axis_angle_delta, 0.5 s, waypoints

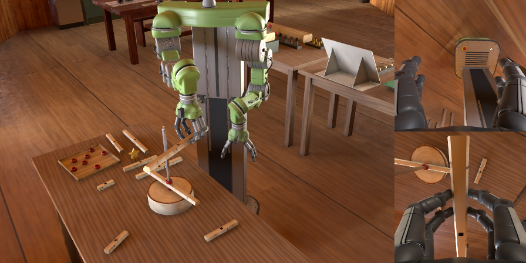R 631 70 392, 0 0 -100, 36 93 0, 19, tips 18 -18 145, 18 18 145, -18 18 145, -18 -18 145. L 253 172 90, -1 0 -100, 0 -100 0, 126, tips 18 74 147, 18 -74 147, -18 -74 147, -18 74 147. Base. Camera 1860 490 1131, -83 -27 -48, -28 96 -6

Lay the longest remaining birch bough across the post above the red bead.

right position: -0.5 0.0 0.2; rotation: -0.13 -0.99 0.12 0.4; gripper: 0.5; thumb: 0.0 2.1 -1.0; index: 0.0 -3.0 -1.5; middle: 0.0 -3.2 -1.6; ring: 0.0 3.1 -1.6
left position: -0.3 0.0 0.1; rotation: -0.14 -0.99 -0.02 0.3
base: -12.2 4.0 -8.8
